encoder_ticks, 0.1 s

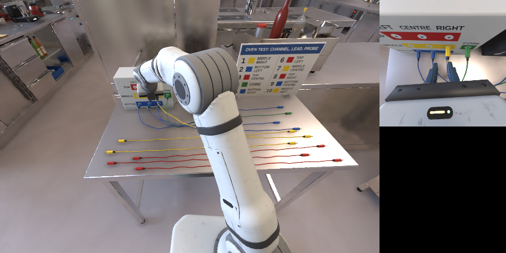R joints -36 32 85 -20 36 37, 649 374 124, 50 12 -86, 22 -97 -1, 24. Torso joints 438. Base. Head 3 46. Camera 4 154 591, 70 4 -72, 5 -100 0
1638,2410,3015,1822,2455,2464,24,438,0,0,2048,2083,2568

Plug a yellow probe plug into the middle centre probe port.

1626,2385,3063,1896,2412,2326,24,438,0,0,2048,2083,2568
